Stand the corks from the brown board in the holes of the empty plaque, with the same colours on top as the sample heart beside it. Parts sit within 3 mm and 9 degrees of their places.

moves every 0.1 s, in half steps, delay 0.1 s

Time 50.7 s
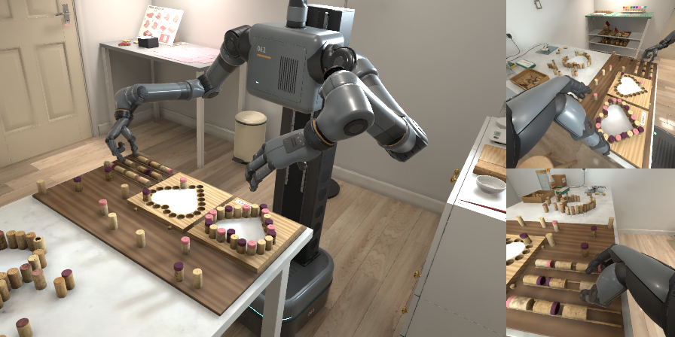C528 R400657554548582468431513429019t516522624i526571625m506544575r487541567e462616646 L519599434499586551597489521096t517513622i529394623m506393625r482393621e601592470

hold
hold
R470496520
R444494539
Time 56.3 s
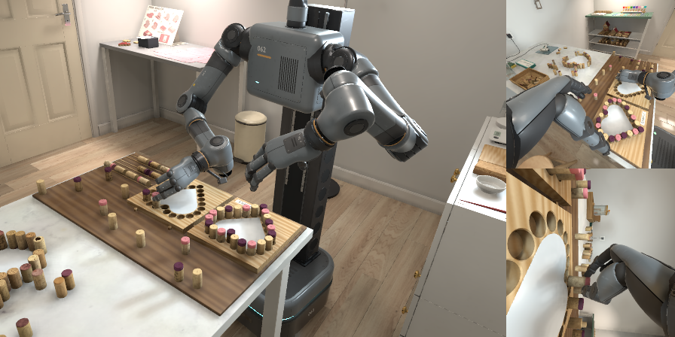C528 R441652486418557502483479404007t517529623i525561625m506545563r486543556e451620591 L520599434499586551597489521096t517513622i529394623m506393625r482393621e601592470

R500514500
R500510500
R500506500
hold
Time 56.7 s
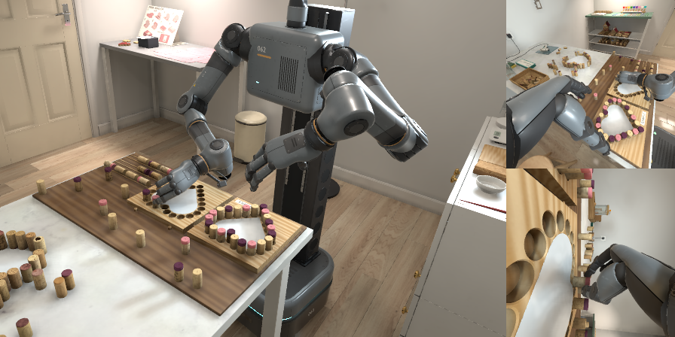C528 R441654486418557502483479404007t517529623i525561625m506545563r486543556e452621591 L520599434499586551597489521096t517513622i529394623m506393625r482393621e601592470

hold
R500498500t502508498i499492497
R500496500t501503499i500497499
Rt500499500i500501500
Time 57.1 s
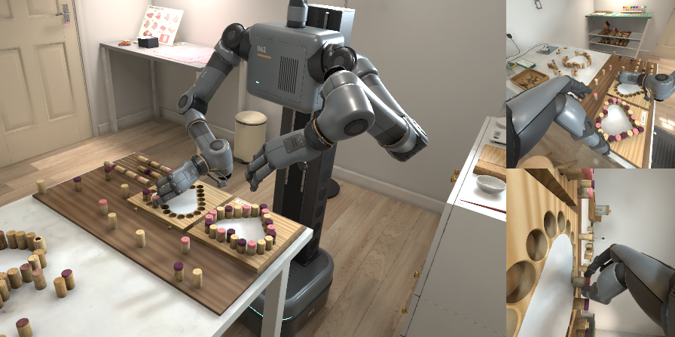C528 R441654486418557502483479404008t517529623i525561625m506545563r486543556e452621591 L520599434499586551597489521096t517513622i529394623m506393625r482393621e601592470

Rt500499500i500501500
R500496500t500498500i500502500
R500494500t500498500i500502500
R500482500t501495500i501507500m500500502r500499502
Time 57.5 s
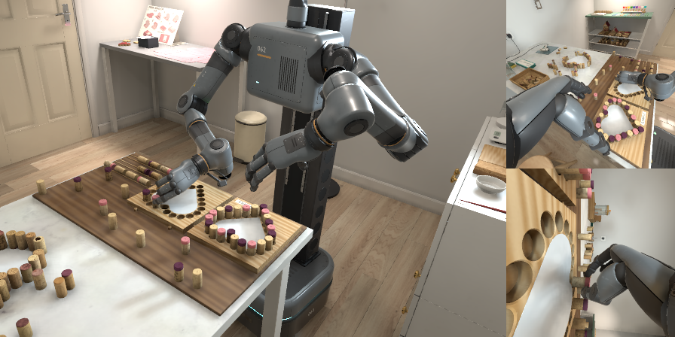C528 R441653486418557502483479404011t516526624i525563625m506545563r486543556e452620591 L520599434499586551597489521096t517513622i529394623m506393625r482393621e601592470

R498470502t500498500i500504500m500500506r500498506
R490462513500504500500t500496500i500506500m500498507r500497506
R475462529500508500500t500498500m500499508r500498507e482492518
R454476552500514498500r500499505e476490537
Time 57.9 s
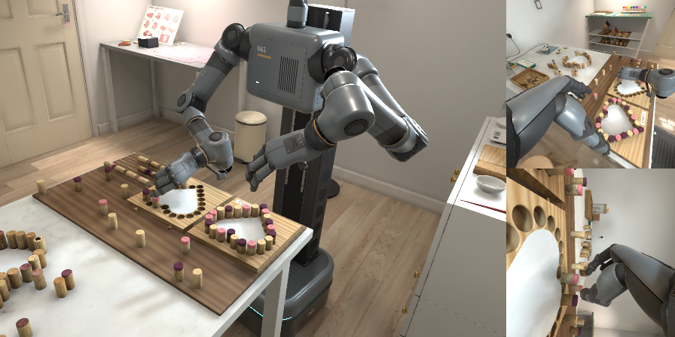C528 R438646489418557504481479404017t517523624i526570625m506543570r487540562e450619593 L520599434499586551597489521096t517513622i529394623m506393625r482393621e601592470

R434490572502520496500m500501504r500500504
R422500586502524496500
R420500590502524496500 L498500502
R422500588502524496500m500500501e482484567
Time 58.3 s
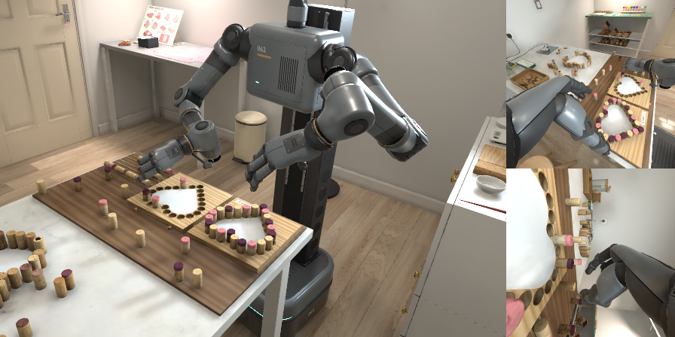C528 R423644507422560518465481408019t517522624i526571625m506544574r487540566e446618607 L519599434499586551597489521096t517513622i529394623m506393625r482393621e601592470

R422498588502524496500e483480562 L502500500
R420498588502526496500e487480562
R420500588502526496500e491480560
R420504588502524496500e493478557
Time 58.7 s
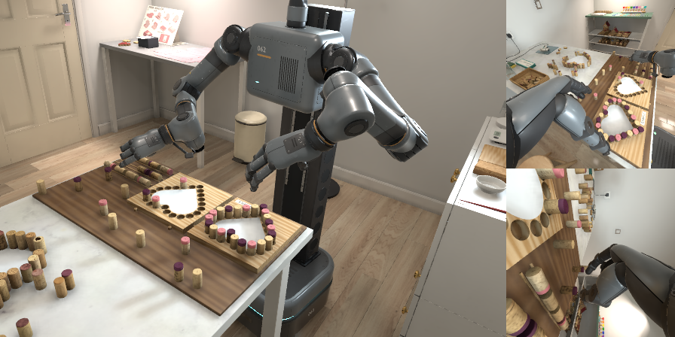C528 R406644527429562532448483416019t517522624i526571625m506544575r487540566e443613621 L520599434499586551597489521096t517513622i529394623m506393625r482393621e601592470

R420514588502524496500e494476553
R431534577500522496500
R445548561500518498500
R466546536502510500500
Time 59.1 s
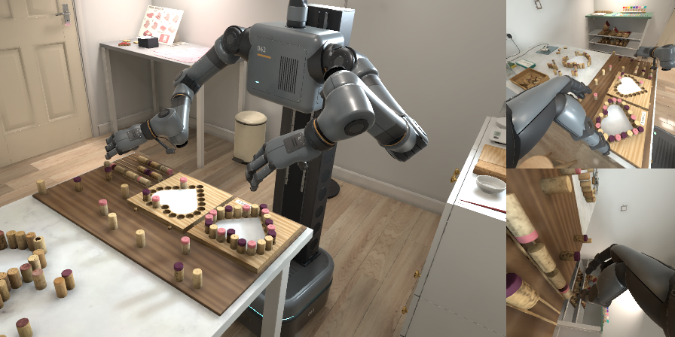C528 R391651544436564543435485426019t517522624i526571625m506544575r487540566e443610630 L520599434499586551597489521096t517513622i529394623m506393625r482393621e601592470

R486534516502504500500
R497518504 L500500500
hold
hold
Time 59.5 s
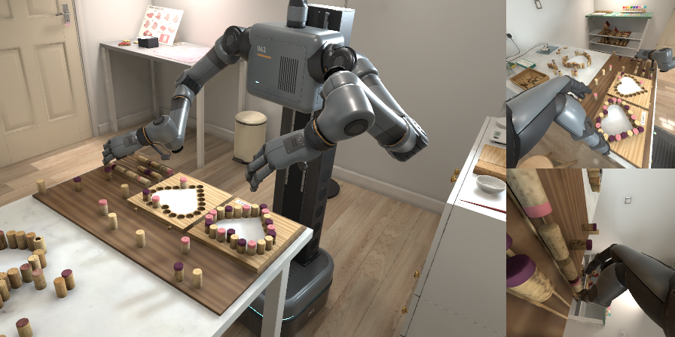C528 R389656547437564545433486427019t517522624i526571625m506544575r487540566e444610630 L520599434499586551597489521096t517513622i529394623m506393625r482393621e601592470

R502506500
R502514500t500503500i500497500
R502520500t500505500i500495500
R502522500t500505500
R500518500498502500500t500505500i500495500
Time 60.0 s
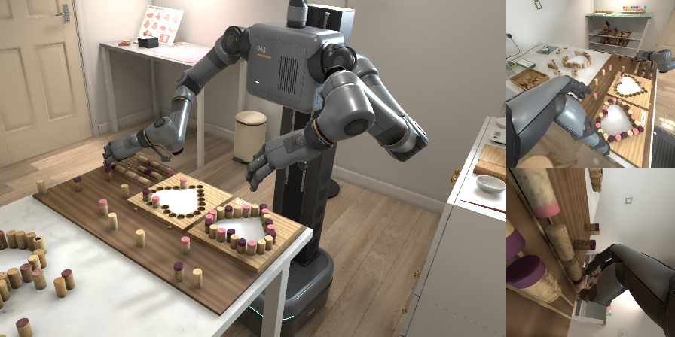C528 R389659547437564545433486427014t517525624i525567625m506544575r487540566e444612630 L520599434499586551597489521096t517513622i529394623m506393625r482393621e601592470

R500512500t500504500i500495500
R500506500500500500500t500504500i500495500
R500502500t500504500i500494500
Rt501502499i500497499
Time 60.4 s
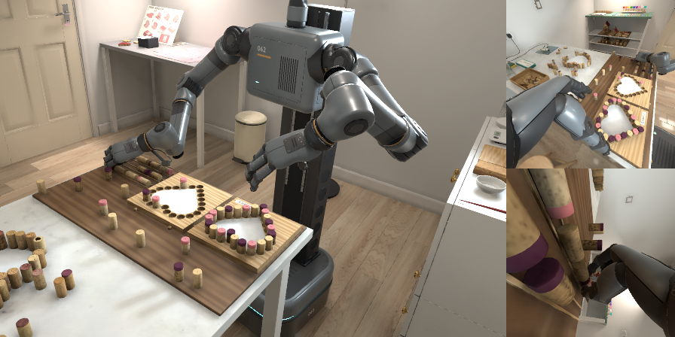C528 R389661546438564545433485427008t516529624i525563625m506544575r487540566e445612629 L520599434499586551597489521096t517513622i529394623m506393625r482393621e601592470

Rt501506498i499493497m500500498r500500498
R500498500t501510497i499490496m500500497r500500497
R502484498498500498500
R505466493493502495500t502510497m500500497r500500497e491490505
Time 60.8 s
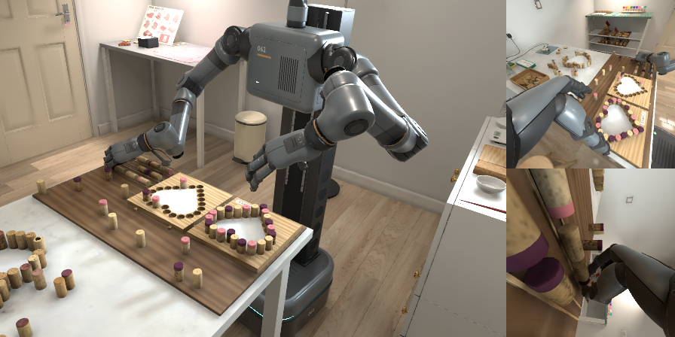C528 R389661546438564545433485427006t516530623i525561625m506544573r487540564e445612630 L520599434499586551597489521096t517513622i529394623m506393625r482393621e601592470

R520438479484504482500m500500497r500500497
R534416462470506469500m500500497
R546414448458510457500m500500497r500500497
R553426439452512449500
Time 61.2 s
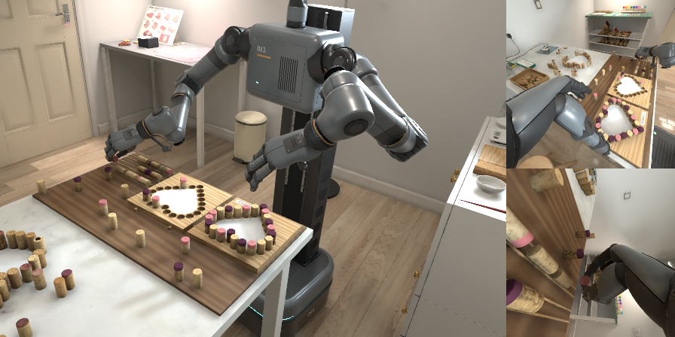C528 R395647540452581534428485433006t516530623i525561625m506544569r487540561e444612629 L519599434499586551597489521096t517513622i529394623m506393625r482393621e601592470

R555452437449512448500t502510498m500500497r500501497e519526472
R555480437449510446500e527532475
R555496437447510446500m500500497r500501498e540538477
R557504435447512446500e548542478
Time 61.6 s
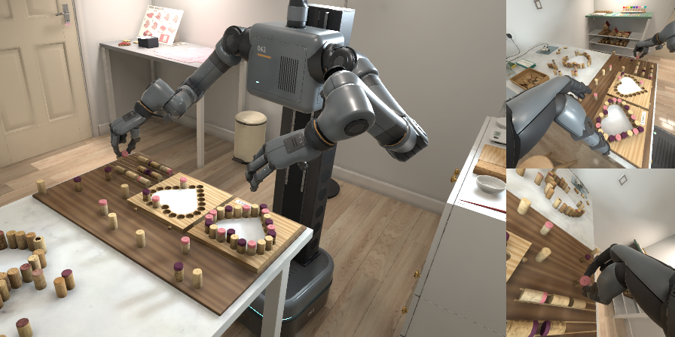C528 R409639525491600501418493444006t516530623i525561625m506544566r487541558e450619623 L520599434499586551597489521096t517513622i529394623m506393625r482393621e601592470

R557506437447512446500
R557510439449512448500m500501498r500501499
R552510443456510453500
R541512455463508462500
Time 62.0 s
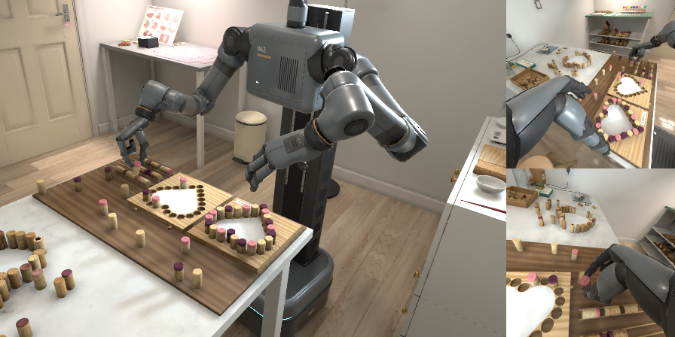C528 R422640509528589463413507452006t516530623i525561625m506545564r487542557e462627618 L520599434499586551597489521096t517513622i529394623m506393625r482393621e601592470

R525514473477506477500
R511514489491502491500
R503508496496500498500
hold
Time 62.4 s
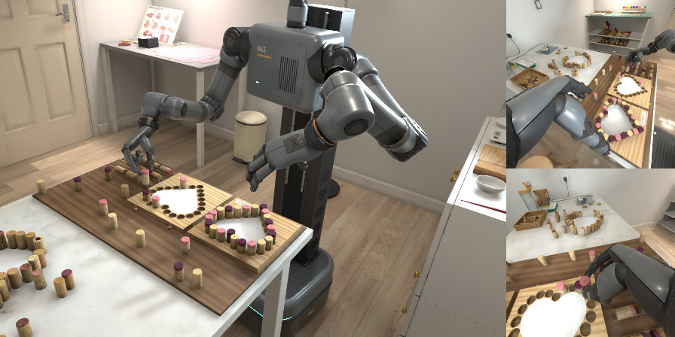C528 R427643504539577450413514453007t516530623i525561625m506545563r486543556e468630618 L520599434499586551597489521096t517513622i529394623m506393625r482393621e601592470

R500500500500500500500
hold
R500502500
R502508498502500496500
R503516496505500493500
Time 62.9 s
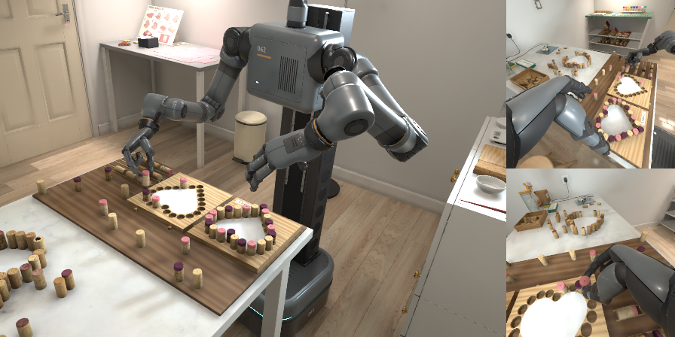C528 R428644503540577450413515453007t516530623i525561625m506545563r486543556e468630617 L520599434499586551597489521096t517513622i529394623m506393625r482393621e601592470

R502528498503500496500
R502538500
R500534500
R500520500t503510498
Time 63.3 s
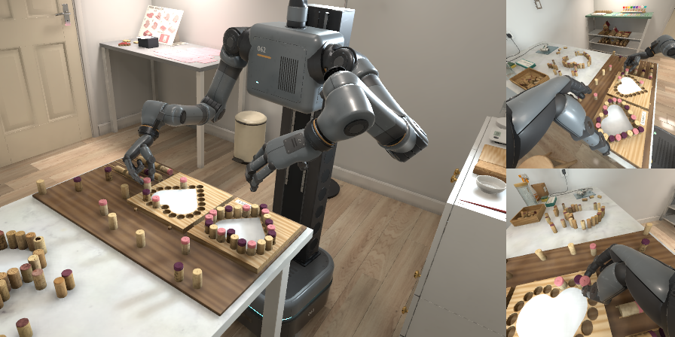C528 R428650503542577451413517453007t516530623i525561625m506545563r486543556e469630617 L520599434499586551597489521096t517513622i529394623m506393625r482393621e601592470

R500514500
R500514500
R500516500
R500516502
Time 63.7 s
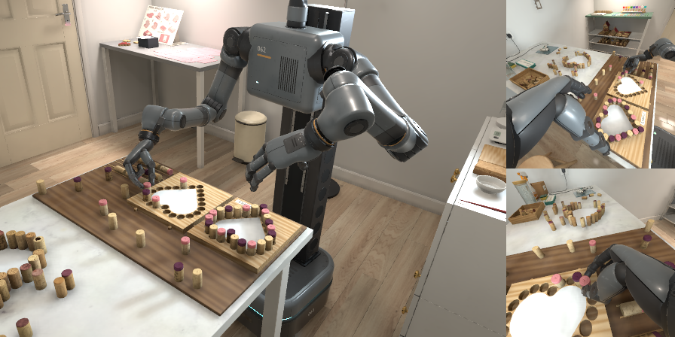C528 R428654503542577451413517453007t517530624i525561625m506545563r486543556e470631617 L520599434499586551597489521096t517513622i529394623m506393625r482393621e601592470

R500512502
hold
hold
R500498500t502508498i499493498
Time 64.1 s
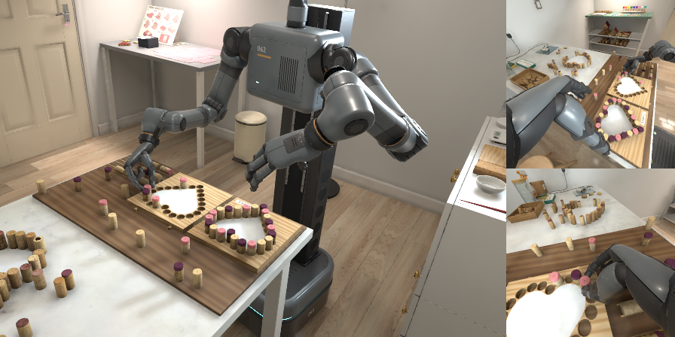C528 R428655503542577451413517453007t517530624i525561625m506545563r486543556e470631617 L520599434499586551597489521096t517513622i529394623m506393625r482393621e601592470

Rt501503499i500498499
Rt500499500i500501500
R500496502t500498500i500501500
Rt500498500i500501500
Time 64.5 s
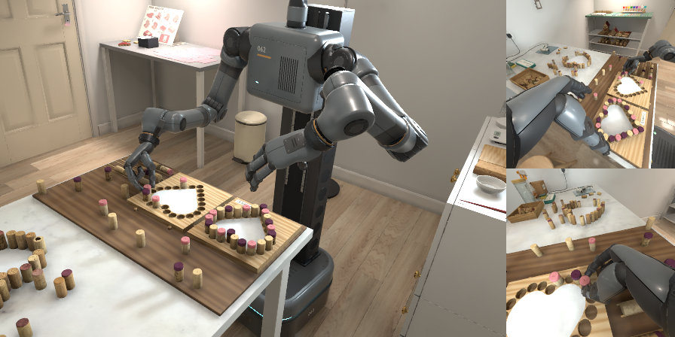C528 R428655503542577451413517453009t517528624i525563625m506545563r486543556e470631618 L520599434499586551597489521096t517513622i529394623m506393625r482393621e601592470

R500494502t500498500i500502500
R498482504t500495500i500506500m500500502r500499502
R494468513500498500500t500498500i500503500m500499505r500499505
R485454540500494502500t500496500i500505500m500498507r500498506
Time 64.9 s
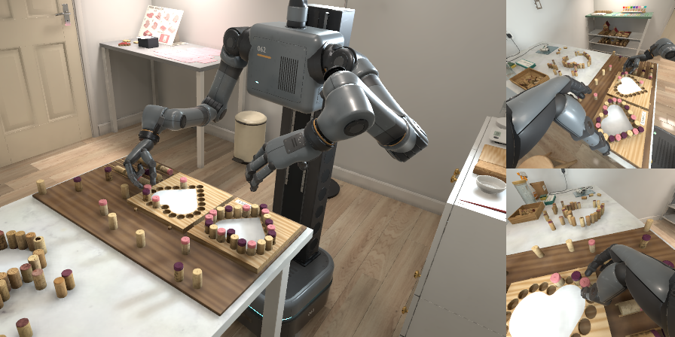C528 R428651504542577451413517453015t516525624i525567625m506545565r487542558e469630618 L520599434499586551597489521096t517513622i529394623m506393625r482393621e601592470

R474450572502490504500m500499508r500498506
R466474599502486504500m500500506r500499505
R458502618502482504500m500501504r500500504 L498498502
R457520624502480504500m500500503
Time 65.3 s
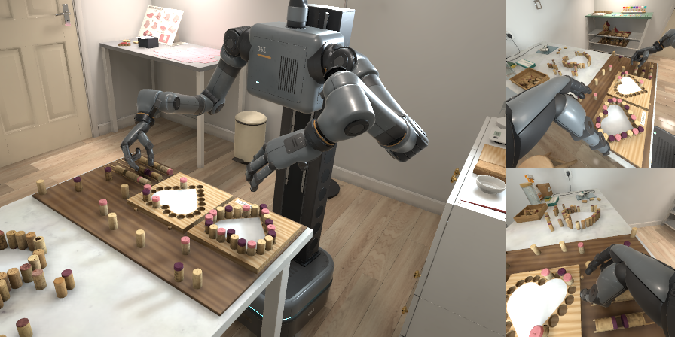C528 R421646524544579457418516445018t516523624i526570625m506544573r487540565e466625634 L520599434499586551597489521096t517513622i529394623m506393625r482393621e601592470

R457528624503480506500 L500500500
R456532620503482506500m500500501
R458532620502482504500
R464530605502484504500
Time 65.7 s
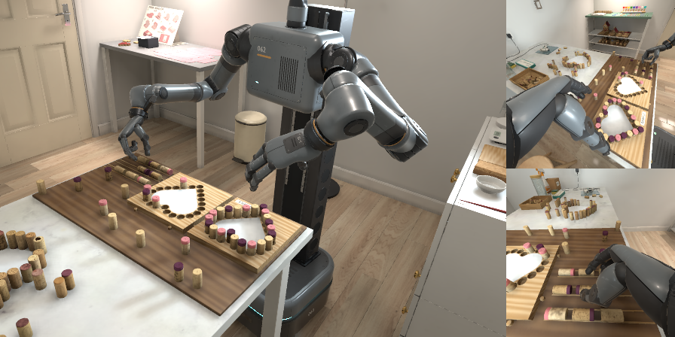C528 R412652552547581464426514434018t516523624i526570625m506544575r487540566e468616651 L520599434499586551597489521096t517513622i529394623m506393625r482393621e601592470

R470528584502488504500
R482520553502492502500
R493514523
R499506506
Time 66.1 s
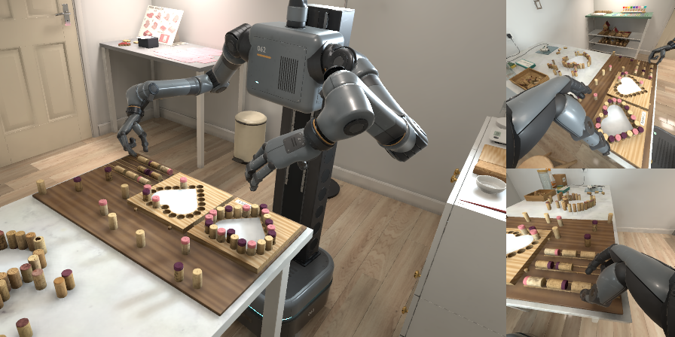C528 R407657564547582468430513430018t516523624i526570625m506544575r487540566e469612655 L519599434499586551597489521096t517513622i529394623m506393625r482393621e601592470

R500502500
hold
hold
R500506500500498500500
R500514500t501503500i500498500
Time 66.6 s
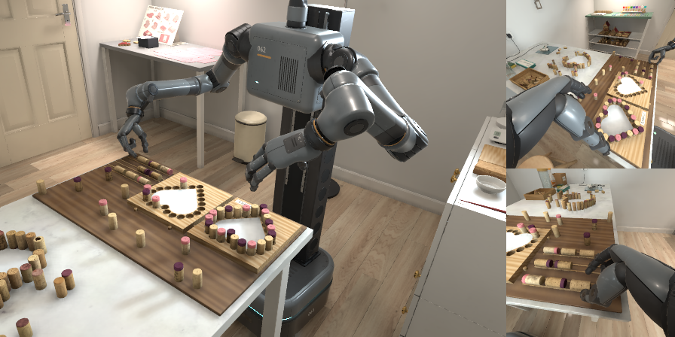C528 R407657564548582469431513429018t516523624i526570625m506544575r487540566e469612655 L520599434499586551597489521096t517513622i529394623m506393625r482393621e601592470

R500520498t500505500i499495500
R500522500500500502500t500505500
R500518500t500504500i500495500
R500512500t500504500i499495500
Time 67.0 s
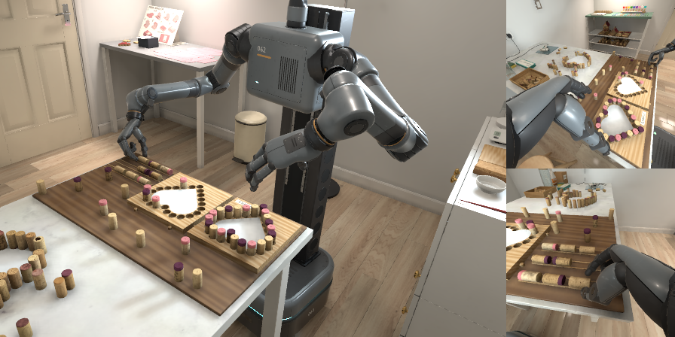C528 R407662564547582469431513429010t517527624i525565625m506544575r487540566e469613654 L520599434499586551597489521096t517513622i529394623m506393625r482393621e601592470

R500506500t500504500i499495500
Rt500501500i500495500
Rt500503499i500497499
Rt501507498i500493497m500500497r500500498
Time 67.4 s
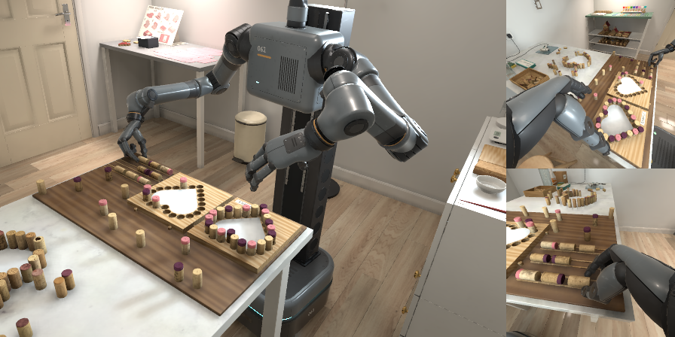C528 R407662564547583469431513429008t517528624i525562625m506544575r487540566e470614654 L520599434499586551597489521096t517513622i529394623m506393625r482393621e601592470

R500500500t501511497i499491496r500500497
R500486500m500500497
R502466498t501511497i499491497m500500497r500500497
R507440489503496510500m500500497r500500497
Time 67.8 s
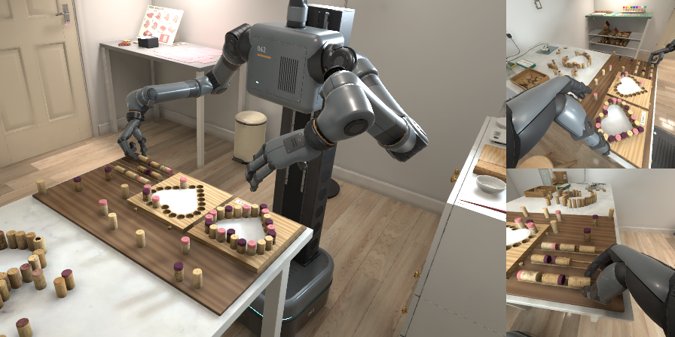C528 R407659564547583469431513429006t515530623i525561624m506544571r487540563e469613655 L519599434499586551597489521096t517513622i529394623m506393625r482393621e601592470

R515422474507494521500t503510498m500500497
R530428452513488537500m500500497r500500497
R544446432518484552500
R553468419520482562500m500500497r500501497
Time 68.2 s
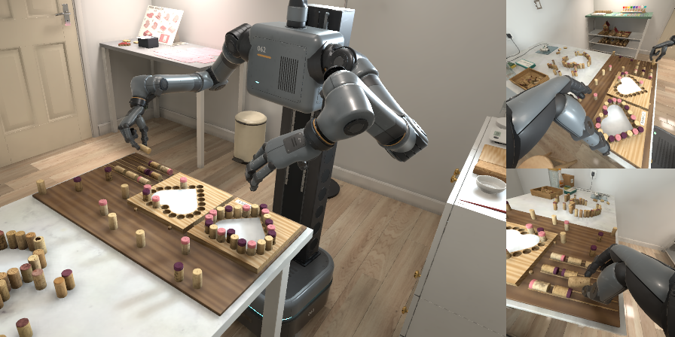C528 R413645555525595481435502424006t516530623i525561624m506544568r487540560e467610656 L520599434499586551597489521096t517513622i529394623m506393625r482393621e601592470

R554486415520480564500
R554494415520480566500t503510497m500500497r500501498
R554496415520482566500
R556500415522482568500
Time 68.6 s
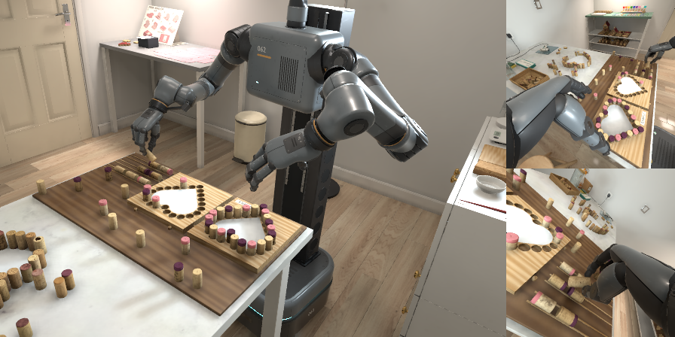C528 R423643537479598496450486414006t516530623i525561624m506544564r487542557e462616646 L519599434499586550597489521096t517513622i529394623m506393625r482393621e601592470

R556502417522480568500m500501499r500501499
R557504419522480566500
R555508421520480564500
R550516429517482556500
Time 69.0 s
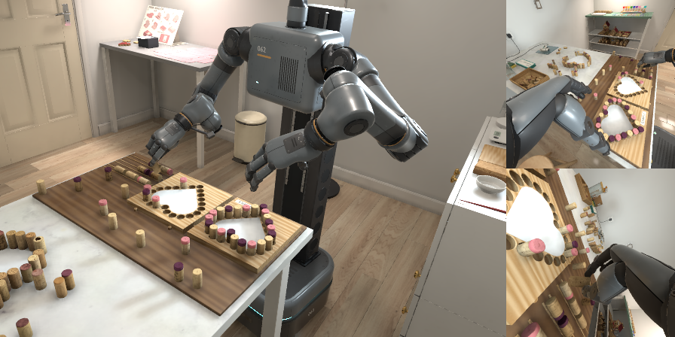C528 R433643519434575505472482406007t516530623i525561624m506545563r486543556e458623626 L520599434499586550597489521096t517513622i529394623m506393625r482393621e601592470

R540522445515486544500
R524524467509490527500
R508524487503496512500
hold
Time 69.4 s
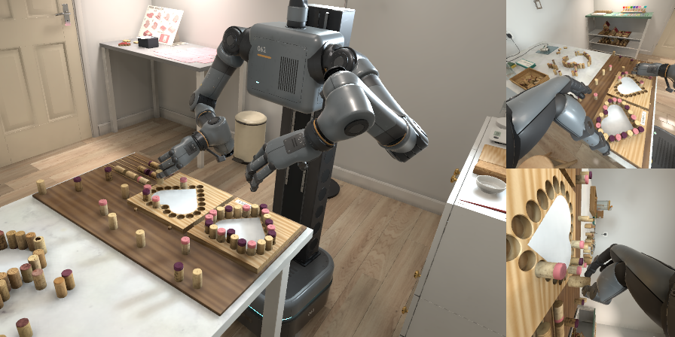C528 R439648511418557505483484403007t516530623i525561624m506545563r486543556e459626617 L520599434499586551597489521096t517513622i529394623m506393625r482393621e601592470

R500504500
R500502500500498500500
hold
hold
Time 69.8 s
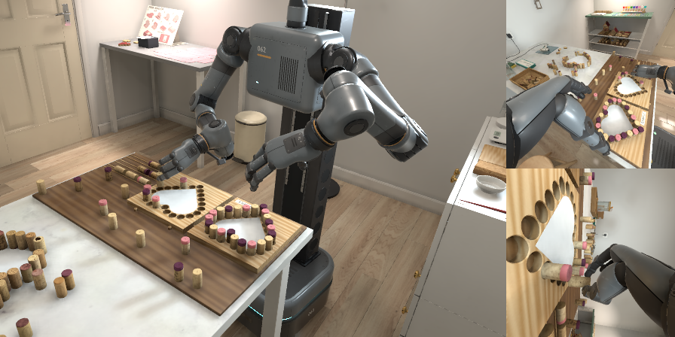C528 R439648511418557504484484403007t516530623i525561624m506545563r486543556e459626618 L520599434499586551597489521096t517513622i529394623m506393625r482393621e601592470

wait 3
R498498502
hold
R500500500
hold
hold
